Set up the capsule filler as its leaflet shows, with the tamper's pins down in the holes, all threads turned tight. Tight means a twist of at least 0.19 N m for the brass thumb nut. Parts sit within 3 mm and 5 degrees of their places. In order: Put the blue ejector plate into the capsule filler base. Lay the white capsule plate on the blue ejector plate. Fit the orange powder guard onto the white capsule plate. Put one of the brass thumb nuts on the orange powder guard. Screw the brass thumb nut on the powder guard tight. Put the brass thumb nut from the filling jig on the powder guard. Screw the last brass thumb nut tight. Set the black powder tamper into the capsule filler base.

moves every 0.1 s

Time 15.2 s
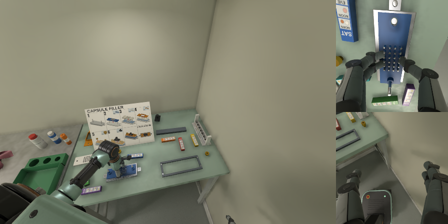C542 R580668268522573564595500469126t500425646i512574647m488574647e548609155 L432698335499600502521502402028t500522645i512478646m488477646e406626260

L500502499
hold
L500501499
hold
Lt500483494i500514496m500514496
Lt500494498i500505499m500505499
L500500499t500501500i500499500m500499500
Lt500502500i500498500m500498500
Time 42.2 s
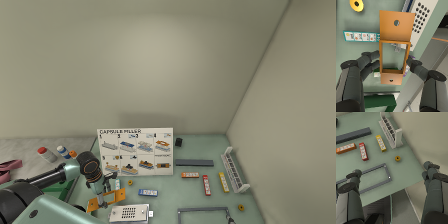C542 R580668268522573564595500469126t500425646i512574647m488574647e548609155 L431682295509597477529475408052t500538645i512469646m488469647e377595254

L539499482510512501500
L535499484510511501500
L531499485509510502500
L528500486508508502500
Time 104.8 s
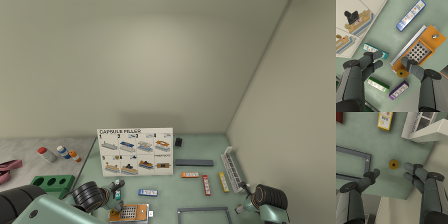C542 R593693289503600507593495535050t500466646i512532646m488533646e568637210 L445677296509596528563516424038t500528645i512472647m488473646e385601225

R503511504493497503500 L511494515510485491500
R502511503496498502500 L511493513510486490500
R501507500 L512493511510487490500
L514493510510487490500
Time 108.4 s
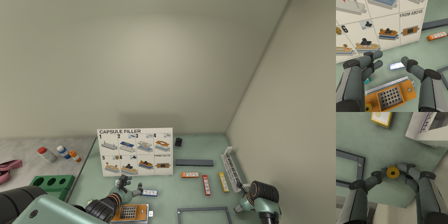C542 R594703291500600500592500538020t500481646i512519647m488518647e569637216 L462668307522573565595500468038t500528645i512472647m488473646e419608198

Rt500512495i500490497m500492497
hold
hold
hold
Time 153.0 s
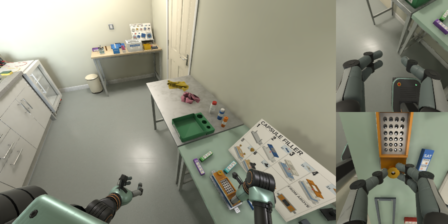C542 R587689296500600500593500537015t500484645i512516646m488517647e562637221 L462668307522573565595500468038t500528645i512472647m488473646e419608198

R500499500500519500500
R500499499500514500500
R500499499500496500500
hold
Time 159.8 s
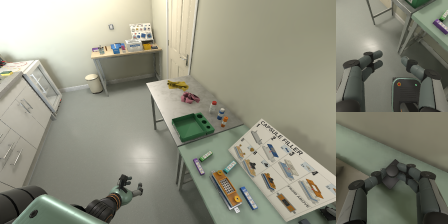C542 R702697284540577550578500437019t500482645i512518646m488518647e618612221 L462668307522573565595500468038t500528645i512472647m488473646e418608198

Rt500513495i500491497m500488496
hold
hold
R499496500i500490497m500487496
R498486499
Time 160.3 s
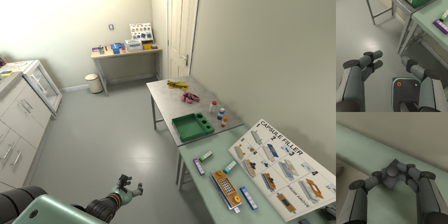C542 R701696284540577550578500437018t500483645i512518646m488518647e618612221 L462668307522573565595500468038t500528645i512472647m488473646e418608198

R496475497499499499500t500513495
R488472490497497499500
R479473484495495498500t500514494m500486495
R468478480493492498500
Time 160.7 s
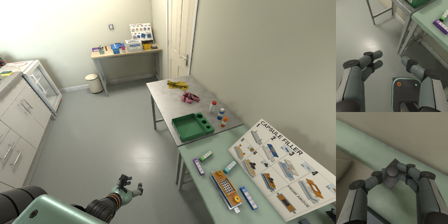C542 R696686279540579548581495441018t500483645i512518646m488518647e619610204 L462668307522573565595500468038t500528645i512472647m488473646e418608198

R458482479491490497500
R449488479490487497500
R445494481490485497500
R445498483490484497500
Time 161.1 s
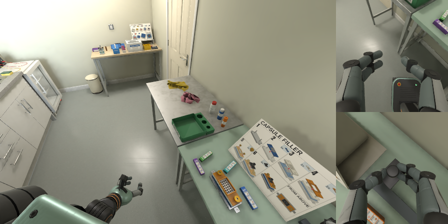C542 R676683271535583543589484458018t500483645i512518646m488518647e623597186 L462668307522573565595500468038t500528645i512472647m488473646e418608198

R447502485490484497500
R449503487491483497500
R451504490492483497500
R452503493492482497500
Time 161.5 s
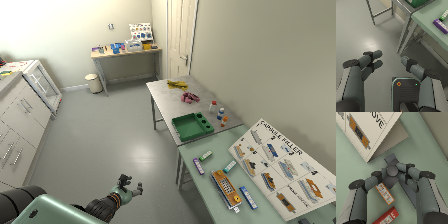C542 R656685266530587540595475483018t500483645i512518646m488518647e624589179 L462668307522573565595500468038t500528645i512472647m488473646e418608198

R452502497493482497500
R453499502494481498500
R454497507496481499500
R456495511496481500500
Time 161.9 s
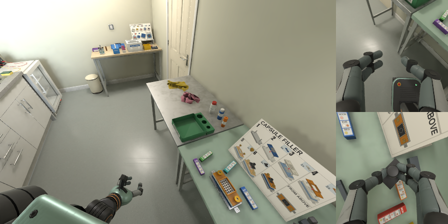C542 R637685267522589540595472511018t500483645i512518646m488518647e621591176 L462668307522573565595500468038t500528645i512472647m488473646e418608198

R459493515497481500500
R461492518498481501500
R462491521499480503500
R464490522499481504500
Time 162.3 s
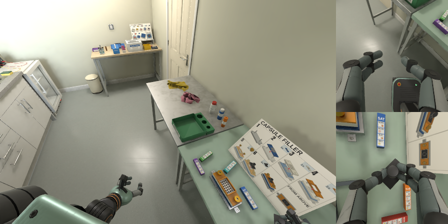C542 R621682274508590542589475537018t500483645i512518646m488518647e615599175 L462668307522573565595500468038t500528645i512472647m488473646e418608198

R466489524500481504500
R468489526500481505500
R469488527500481506500
R470488527500482506500
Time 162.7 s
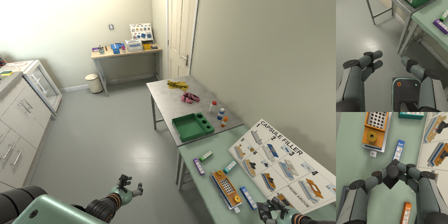C542 R607677285490590542578481559018t500483645i512518646m488518647e608611181 L462668307522573565595500468038t500528645i512472647m488473646e418608198

R471487529501482507500
R472487530501482508500
R472487531501483509500
R471489533500483510500
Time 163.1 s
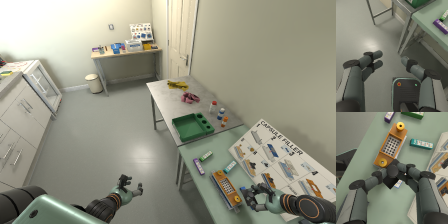C542 R595672297470588538563489577018t500483645i512518646m488518647e600624195 L462668307522573565595500468038t500528645i512472647m488473646e418608198

R470493533500484510500
R471501532501485510500t500513495m500485494
R474511529501487510500
R481518521500489509500
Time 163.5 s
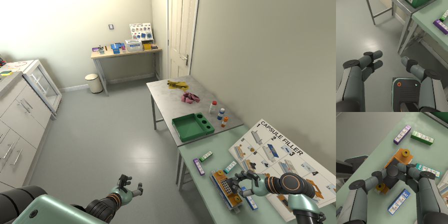C542 R583674310450581530547496588018t500483645i512517646m488517646e589632215 L462668307522573565595500468038t500528645i512472647m488473646e419608198

R489521511500492508500
R496517504500495505500
R499509500
hold
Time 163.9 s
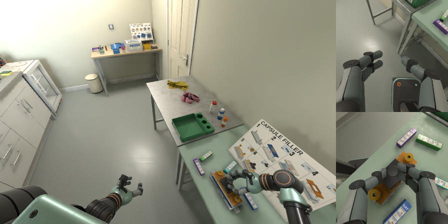C542 R581680312443578526541499591018t500483645i512517646m488517646e586633222 L462668307522573565595500468038t500528645i512472647m488473646e418608198

hold
hold
hold
hold
R502500499
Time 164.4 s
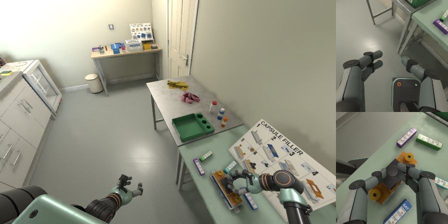C542 R581680312444578526541499591018t500483645i512517646m488517646e587633222 L462668307522573565595500468038t500528645i512472647m488473646e418608198

hold
hold
hold
hold
R500499499500498500500
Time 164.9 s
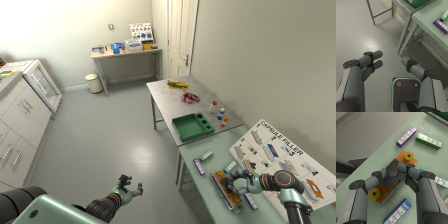C542 R582680312444578526541499591018t500483645i512517646m488517646e587633222 L462668307522573565595500468038t500528645i512472647m488473646e418608198

R500500499500497501500
R500502500
R500504500
R499504500
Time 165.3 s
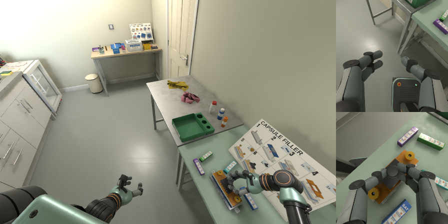C542 R582682312442578525539500592018t500483645i512517646m488517646e587632223 L462668307522573565595500468038t500528645i512472647m488473646e418608198

R499504499
R499505499
R500505499
R500505499
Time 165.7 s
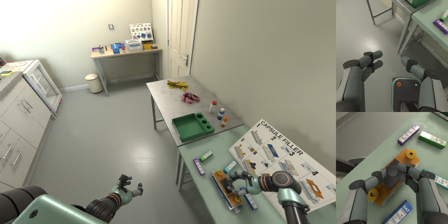C542 R582684312442578525539500592018t500483645i512517646m488517646e586632223 L462668307522573565595500468038t500528645i512472647m488473646e418608198

R500504500
R499504500
R499504500
R499505499
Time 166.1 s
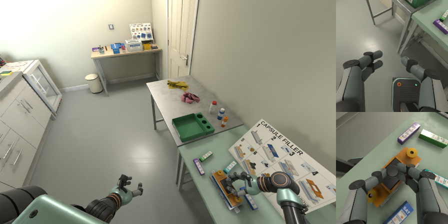C542 R582686312442578525539499592018t500483645i512517646m488517646e586633224 L462668307522573565595500468038t500528645i512472647m488473646e418608198

R500505499
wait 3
Rt500507498i500495499m500492498
R500499499t500499500i500499500m500499500
Rt500499500i500501500m500501500
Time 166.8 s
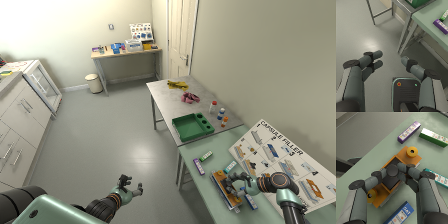C542 R582687312442578525539499592020t500481646i512518647m488518647e586633224 L462668307522573565595500468038t500528645i512472647m488473646e418608198

R500497499t500498500i500503500m500503500
R503487497t500497500i500504500m500504500
R508474497t500492500i500508500m500508500
R514461497t500484500i500515500m500515500
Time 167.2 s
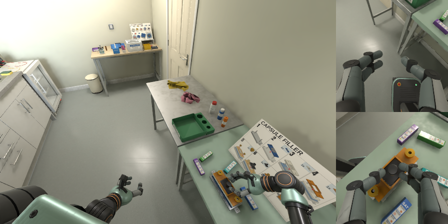C542 R584680311443578525539499592032t500475646i512524647m488524647e588632223 L462668307522573565595500468038t500528645i512472647m488473646e418608198

R518452498t500483500i500515500m500515500
R519448497t500488500i500511500m500511500
R517448494
R514452491
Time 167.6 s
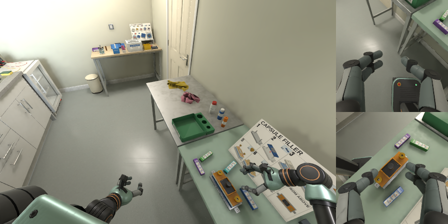C542 R592660309443578525539499592059t500461646i512537647m488537647e599627220 L462668307522573565595500468038t500528645i512472647m488473646e418608198

R510457490
R507465491i500501500
R504476492
R502487495
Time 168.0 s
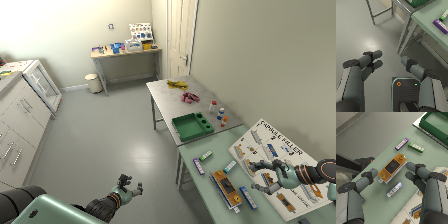C542 R595647306443578525539499592060t500461646i512538647m488537647e608621217 L462668307522573565595500468038t500528645i512472647m488473646e418608198

hold
hold
hold
R499499500
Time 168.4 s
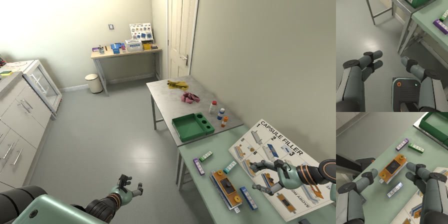C542 R595647306442578525539499592060t500461646i512538647m488537647e609620217 L462668307522573565595500468038t500528645i512472647m488473646e418608198

hold
R499499500
hold
hold
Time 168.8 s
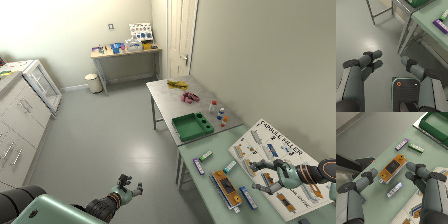C542 R595647306442578525539499592060t500461646i512538647m488537647e609621217 L462668307522573565595500468038t500528645i512472647m488473646e418608198

hold
hold
hold
hold
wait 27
done
